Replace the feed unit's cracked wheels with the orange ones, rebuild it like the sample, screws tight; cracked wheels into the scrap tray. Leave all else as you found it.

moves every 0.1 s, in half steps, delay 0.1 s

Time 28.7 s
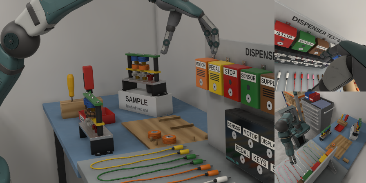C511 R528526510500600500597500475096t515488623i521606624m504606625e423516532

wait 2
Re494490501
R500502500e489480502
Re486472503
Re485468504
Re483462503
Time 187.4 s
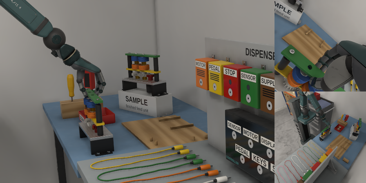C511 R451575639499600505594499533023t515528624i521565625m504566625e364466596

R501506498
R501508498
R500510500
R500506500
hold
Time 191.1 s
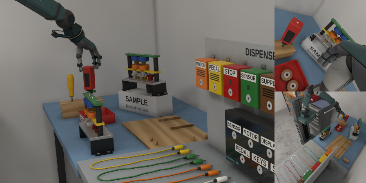C511 R441560710499600501564500577062t515508624i521585625m504585625e375474621

R479488609501484498500
R477488608501484498500
R479490606501486498500
R481494603501488498500
R483498592501488498500
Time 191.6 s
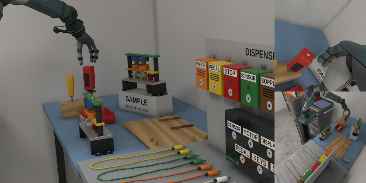C511 R436557739499600500552500585062t515508624i521585625m504585625e380485638

R488504567500492500500
R492508540500496500500
R495506518
hold
hold
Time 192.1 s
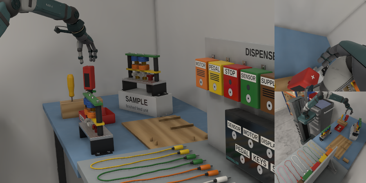C511 R434558749500600500549500587062t515508624i521585625m504585625e382492645

hold
R505518496t500501500i500499500m500499500
R511538495t500502500m500500501
R508562496t500509500i500495500m500498500
R503576499t500502500i500499500m500499500
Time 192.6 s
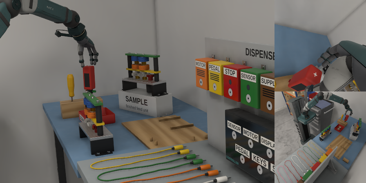C511 R436566748500600500549500587058t515511624i521584625m504585626e383493646

R500578500t501510499i500493500m500496499
R500570500t500502500i500496500m500495500
R500550500t500499500i501500500m500499500
R498534499t500506500i500496500m500497500
R498516499t500499500i500499500
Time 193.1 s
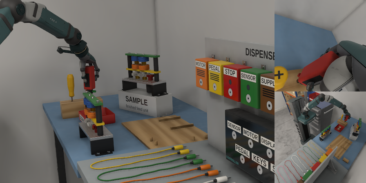C511 R436582748500600500549500587049t515516624i521579625m504581625e384498649

hold
hold
Ri500495500m500495500
R500500500i500495500
Ri500495500m500499500
Rt500501500i500499500
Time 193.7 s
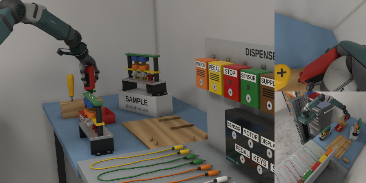C511 R435583748500600500549500587045t515515624i521574625m504576625e385498649

Rt501516498i500491498m500495499
Rt502530493i500482495m500489497
Rt503537488i499474492m500485496
hold
Rt503536487i499473491m501484495
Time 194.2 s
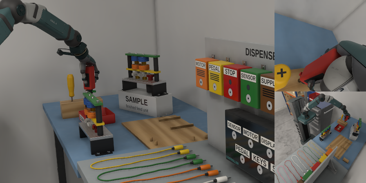C511 R435583748500600500549500587036t515522624i521572625m504574625e385498649

hold
hold
R500482500
R500460500
R500426500
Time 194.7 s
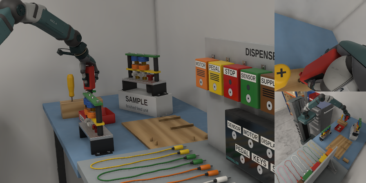C511 R436581748500600500549500587036t515522624i521572625m504574625e384497649

R501406496
R501408481500502500500
R501428462
R501458431500506500500
R500482403500508500500
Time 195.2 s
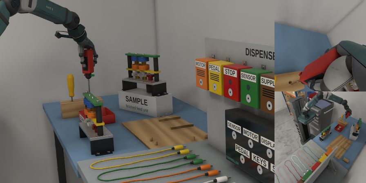C511 R436561740500600500551500586036t515522624i521572625m504574625e380487639

R499494391500508500500
R499496388498510499500
R502498387498510499500
R502498387498512499500
R503498386497512501500
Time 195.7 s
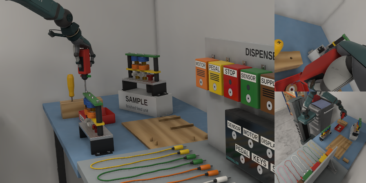C511 R435560714501600500558499582036t515522624i521572625m504574625e373473619

R502496387497514501500
R502496387500514500500
R503496386498516499500
R505498385497516501500
R505498390497516501500
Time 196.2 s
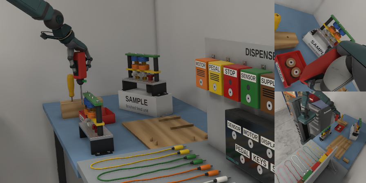C511 R435560681501600500569499572036t515522624i521572625m504574625e362466601

R504498406497516501500
R505502426498512499500
R505522457498508499500
R505540482
R510536490499504502500
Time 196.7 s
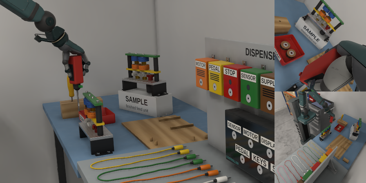C511 R435564665502600499575499566036t515522624i521572625m504574625e357465595

R515520488500504500500
R516506484500504500500
R515500486500504500500
R510498490
hold
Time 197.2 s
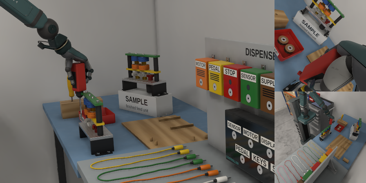C511 R438567662501600499578499563036t516522624i521572625m505574625e359466597

R495496504500498500500
R489498512500496500500
R492498509
hold
hold
